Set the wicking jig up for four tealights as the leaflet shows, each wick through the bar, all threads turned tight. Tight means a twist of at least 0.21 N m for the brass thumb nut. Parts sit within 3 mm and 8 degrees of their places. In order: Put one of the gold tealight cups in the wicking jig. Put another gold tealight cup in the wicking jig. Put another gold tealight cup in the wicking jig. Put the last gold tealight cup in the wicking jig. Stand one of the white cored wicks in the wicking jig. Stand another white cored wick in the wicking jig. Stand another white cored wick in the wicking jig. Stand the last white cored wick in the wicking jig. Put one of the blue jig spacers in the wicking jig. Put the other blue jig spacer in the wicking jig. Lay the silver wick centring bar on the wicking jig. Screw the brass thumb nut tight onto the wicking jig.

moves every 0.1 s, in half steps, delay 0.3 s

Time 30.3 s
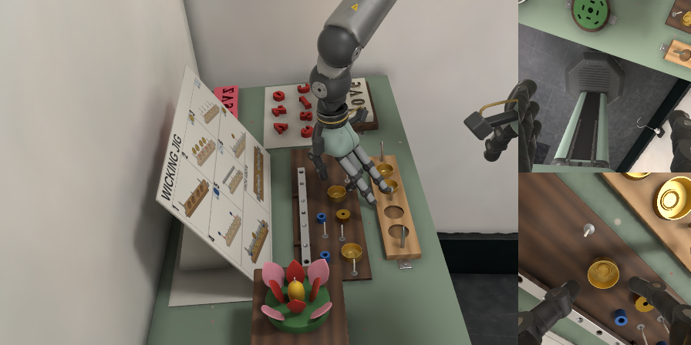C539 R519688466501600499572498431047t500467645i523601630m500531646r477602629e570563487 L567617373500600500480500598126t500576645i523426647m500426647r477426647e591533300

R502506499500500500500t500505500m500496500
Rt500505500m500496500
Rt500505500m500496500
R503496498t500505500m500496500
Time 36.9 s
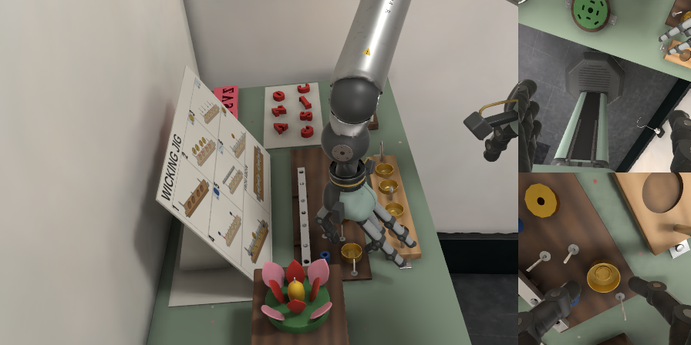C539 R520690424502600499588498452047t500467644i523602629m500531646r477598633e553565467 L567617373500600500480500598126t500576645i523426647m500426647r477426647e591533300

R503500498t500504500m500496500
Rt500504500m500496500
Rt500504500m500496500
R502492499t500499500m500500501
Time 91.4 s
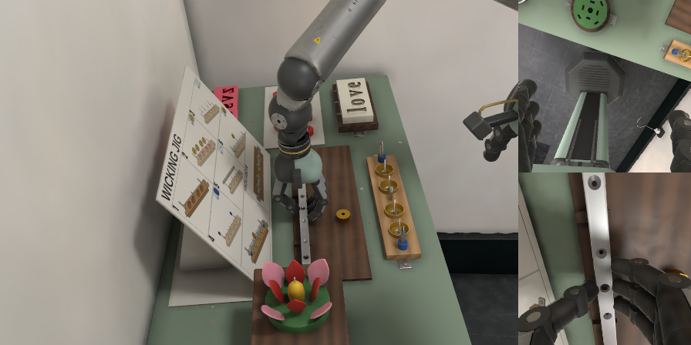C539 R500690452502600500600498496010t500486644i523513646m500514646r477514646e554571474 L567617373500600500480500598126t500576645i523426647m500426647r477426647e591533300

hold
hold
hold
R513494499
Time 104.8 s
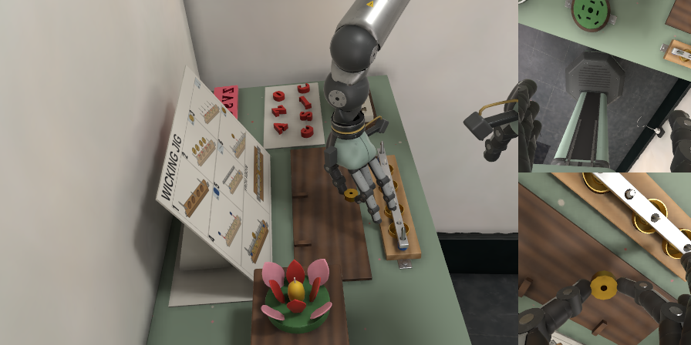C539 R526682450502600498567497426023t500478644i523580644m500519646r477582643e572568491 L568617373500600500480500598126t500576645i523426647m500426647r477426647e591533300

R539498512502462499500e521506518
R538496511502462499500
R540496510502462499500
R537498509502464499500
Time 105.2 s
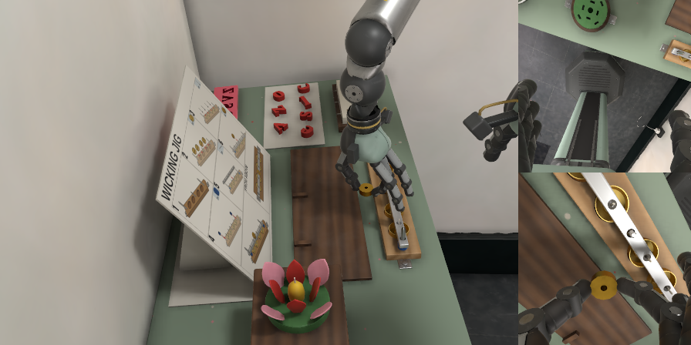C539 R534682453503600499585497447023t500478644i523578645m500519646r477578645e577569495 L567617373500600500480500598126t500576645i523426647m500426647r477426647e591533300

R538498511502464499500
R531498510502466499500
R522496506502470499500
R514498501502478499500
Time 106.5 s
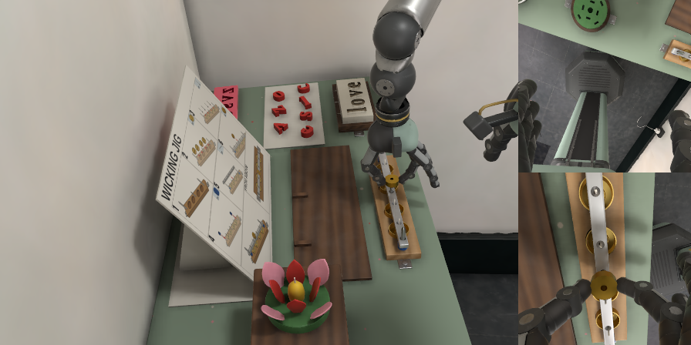C539 R546683456503600502600497497023t500478644i523578645m500519646r477577645e585571501 L567617373500600500480500598126t500576645i523426647m500426647r477426647e591533300

R503504498
hold
hold
R502498499
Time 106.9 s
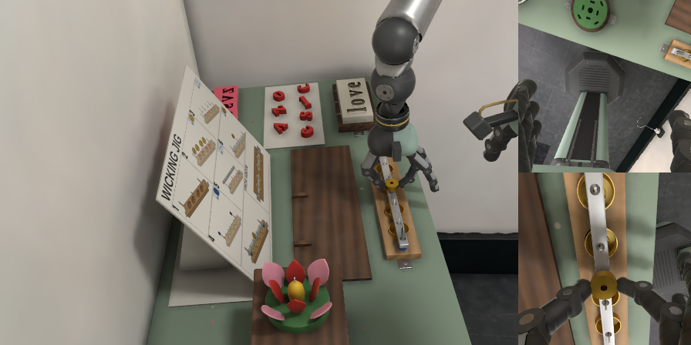C539 R546685456503600501600497497023t500478644i523578645m500519646r477577645e585573501 L567617373500600500480500598126t500576645i523426647m500426647r477426647e591533300

hold
Rt500507498m500491497
R503498501498500501500t500502499m500497499
R503498501497500502500t500499500m500501500
hold
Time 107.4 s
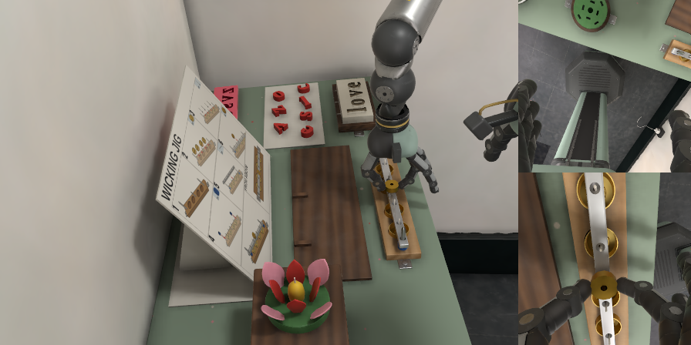C539 R546686456503600501600497497023t500478644i523578645m500519646r477577645e585573501 L567617373500600500480500598126t500576645i523426647m500426647r477426647e591533300

R501498502t500499500
R494498510t500499500m500501500
R485498511t500498500i500502499m500502500r500502499
R478498478501500502500t500499500
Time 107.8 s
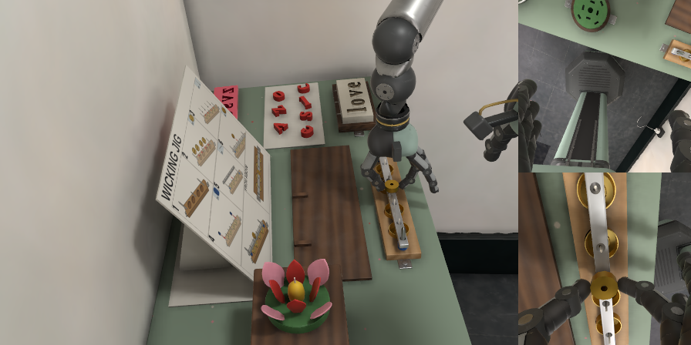C539 R546686457502600499600498497026t500477645i523578645m500520646r477577645e587575503 L568617373500600500480500598126t500576645i523426647m500426647r477426647e591533300

R481498446
R520498450m500493498
R559498483m500492498
R555496529i500511494m500498499r500510495e567550550
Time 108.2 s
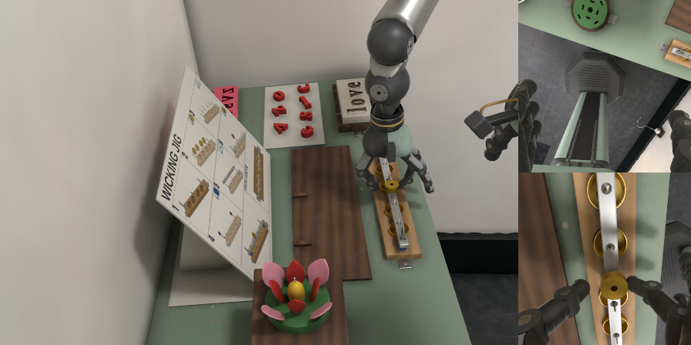C539 R543686455502600500600498497036t500476645i523579645m500530648r477579644e584573501 L568617374500600500481500598126t500576645i523426647m500426647r477426647e591533300

R526496559i500514492r500516491e567534542
R510500575i500514492m500501501r500514492e545492514
R481502556503502496500i500510493r500510493e505484497
R444498518t500511498e462496482
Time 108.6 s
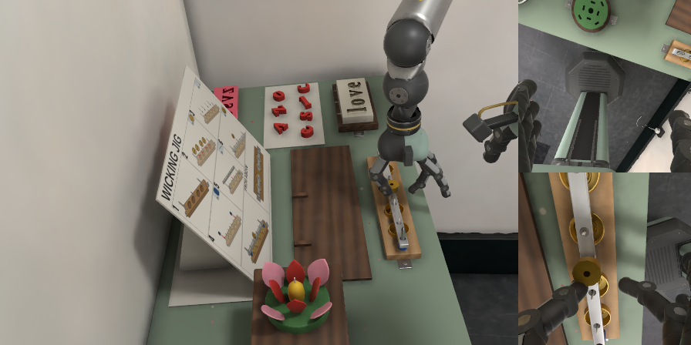C539 R550685453501600498600499497034t500470646i523584642m500522646r477584642e587576504 L567617373500600500480500598126t500576645i523426647m500426647r477426647e591533300

R445496460t500504499i500505496r500506496e427486463
R480500415t500501500i500505496r500505496
R528500420i500505496r500504497
R561496466m500489497
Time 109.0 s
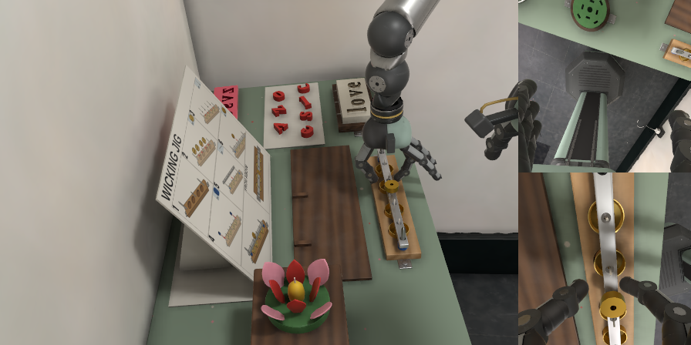C539 R543686462502600499600498496030t500475645i523596634m500523647r477596634e590576505 L568617374500600500481500598126t500576645i523426647m500426647r477426647e591533300

R558496525m500496499e564532544
R527498565m500499500e567512533
R503500579t500501500i500501499r500504496e542478509
R475502558t500509498e495470487
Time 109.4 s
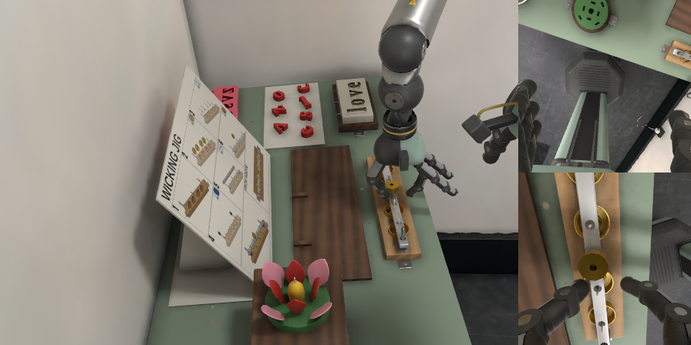C539 R549686451502600500600498497030t500476645i523601630m500523646r477599633e583573500 L567617372501600500480500598126t500576645i523426647m500426647r477426647e591533300

R440498508t500509498e449482471
R453496449t500503499r500502498e425484457
R489498412
R536496422
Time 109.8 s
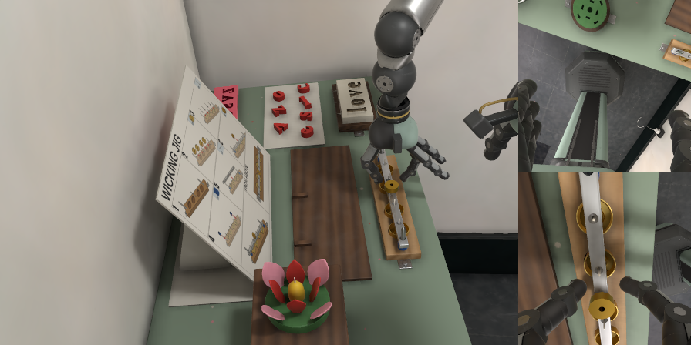C539 R546686463502600499600498497032t500474645i523602630m500523647r477599633e591572504 L568617374500600500481500598126t500576645i523426647m500426647r477426647e591533300

R563496481m500490498r500502498
R553496546m500497499r500505495e569512541
R521498582e566490527
R479500576
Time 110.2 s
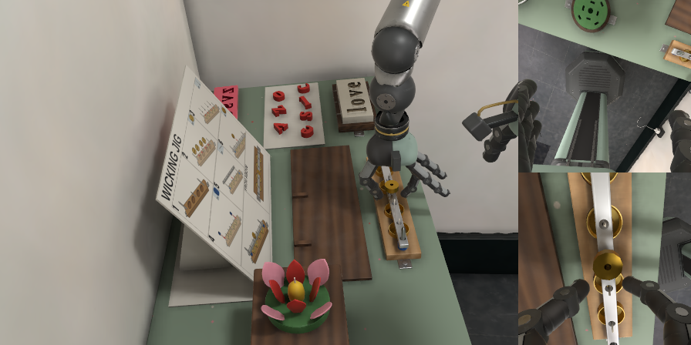C539 R546686450502600501600498496032t500475645i523602629m500525647r477597634e579569497 L567617373500600500480500598126t500576645i523426647m500426647r477426647e591533300

R447500528t500510498
R447498463t500505499
R480498415t500502500m500501500
R528498420
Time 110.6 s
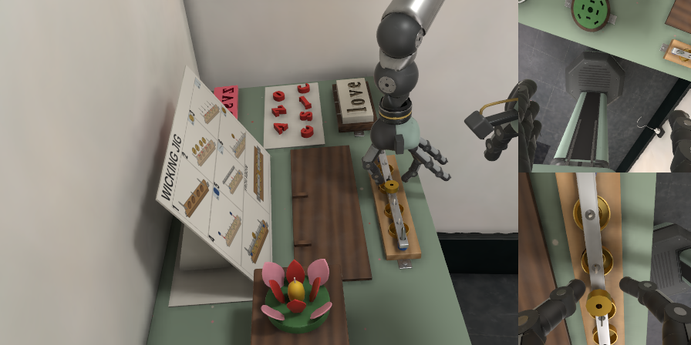C539 R546686462502600499600498497032t500473645i523602629m500523646r477598633e590569502 L568617374500600500480500598126t500576645i523426647m500426647r477426647e591533300

R561496466m500489498
R558496534m500496499e562506536
R526498584e569488528
R482500579
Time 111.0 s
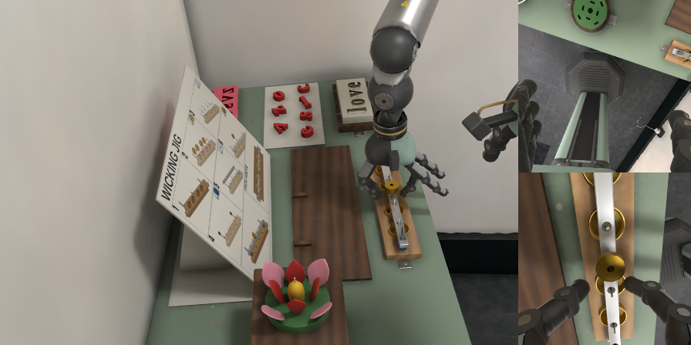C539 R546686451502600501600498496033t500476645i523602629m500526647r477598633e579568496 L567617373500600500480500598126t500576645i523426647m500426647r477426647e591533300

R450502537t500510498
R446498469t500505499
R474498416t500502500
R524498420m500499500
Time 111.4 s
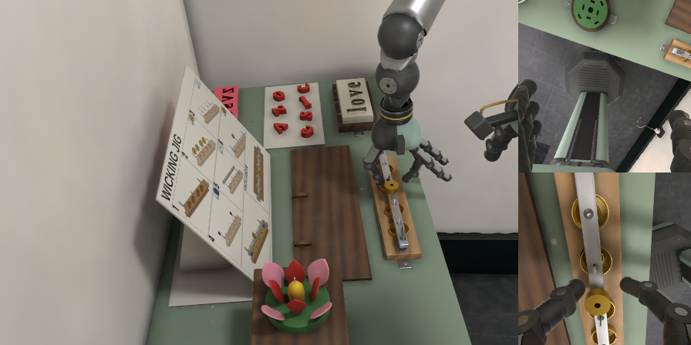C539 R547686462502600499600498497033t500473645i523602629m500523646r477598633e590567501 L568617374500600500480500598126t500576645i523426647m500426647r477426647e591533300

R558496460m500489499
R562496529
R532496581m500498500e577514544
R488500580t500501499e536508519
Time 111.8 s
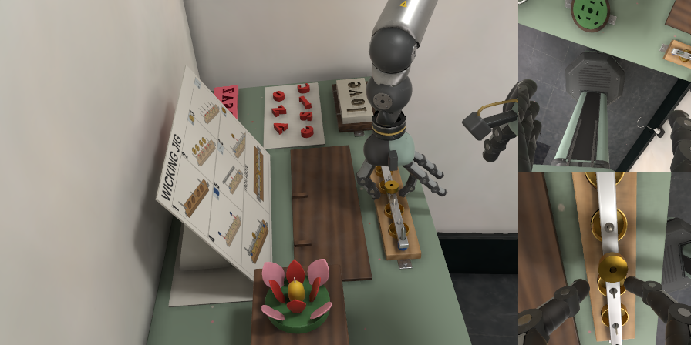C539 R545686451502600500600498496033t500476645i523602629m500526647r477598633e579567495 L567617373500600500480500598126t500576645i523426647m500426647r477426647e591533300

R453502542t500510498e481508495
R442498475m500501500e439500470
R470498418t500502500
R520498418
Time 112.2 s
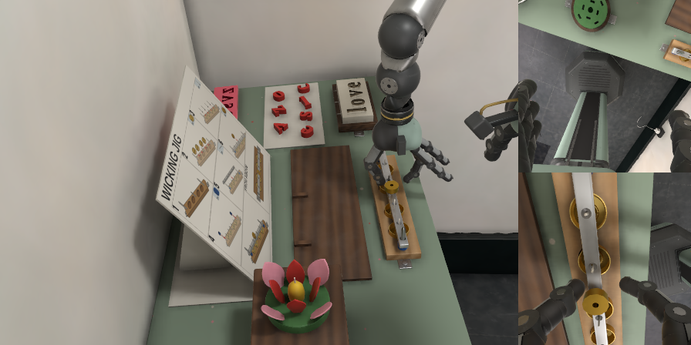C539 R547687462502600499600498497033t500472646i523602629m500523647r477598633e590569502 L568617374500600500480500598126t500576645i523426647m500426647r477426647e591533300

R556494452m500489498
R561496523e556514538
R534498577m500498500e569496532
R490500581
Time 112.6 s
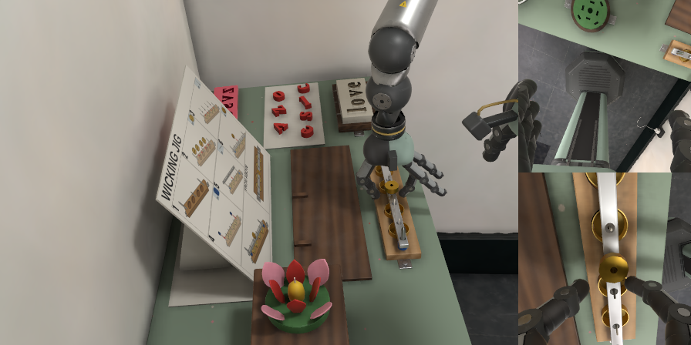C539 R545686451502600501600498496033t500475645i523602629m500526647r477598633e579568496 L567617373500600500480500598126t500576645i523426647m500426647r477426647e591533300

R457502549t500509498
R442498482
R468498422t500502499
R515498416
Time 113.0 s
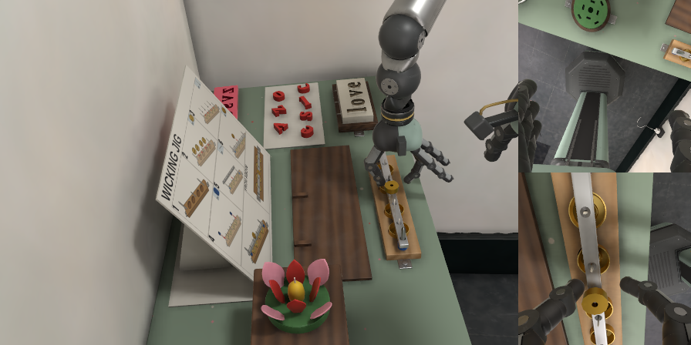C539 R548687462502600499600498497034t500472646i523602629m500523647r477598633e590568502 L568617374500600500480500598126t500576645i523426647m500426647r477426647e591533300

R553496447m500489498
R565496518
R537496573m500498499e575504540
R495500581
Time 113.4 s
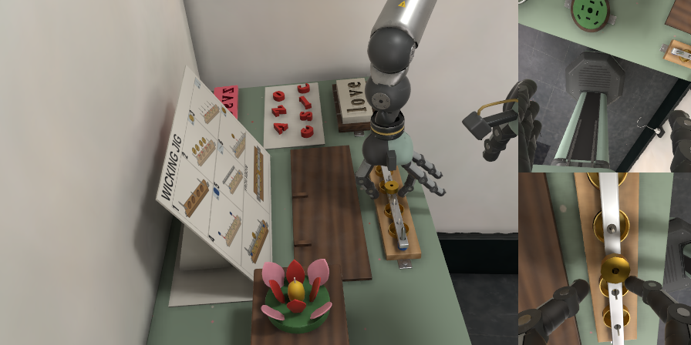C539 R544687451502600500600498496033t500475645i523602629m500526647r477598633e578567495 L567617373500600500481500598126t500576645i523426647m500426647r477426647e591533300

R460502555t500509499
R440498488t500507499m500501500
R463498427t500503500
R510498416t500501500
